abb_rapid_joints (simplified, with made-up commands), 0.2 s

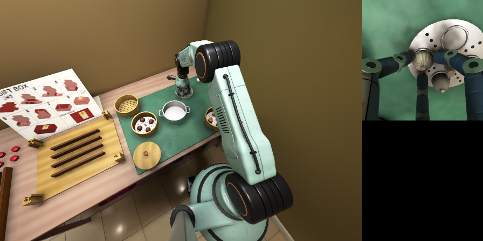R joints -9 55 69 -1 52 62, 622 96 42, 0 0 -100, 60 -80 0, 34, tips 0 -25 147, 23 12 146, -22 12 146. Torso joints 321. Base. Camera 33 199 704, 48 -8 -87, -16 -99 0
MoveAbsJ [-8.6,55.1,69.4,-0.5,51.6,61.7], v10, fine, tool0;
g_MoveTo 34.4;
Set_thumb [0.0,-24.5,146.7];
Set_index [22.8,12.5,146.4];
Set_middle [-21.9,12.3,146.3];
Set_torso [320.8];
Set_base [0.0,0.0,0.0];

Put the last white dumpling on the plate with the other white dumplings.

MoveAbsJ [-8.7,52.3,69.8,-0.5,54.1,61.7], v200, fine, tool0;
g_MoveTo 36.8;
Set_thumb [0.0,-25.8,146.7];
Set_index [23.2,12.6,146.4];
Set_middle [-22.4,12.8,146.3];
Set_base [-0.2,0.0,0.0];
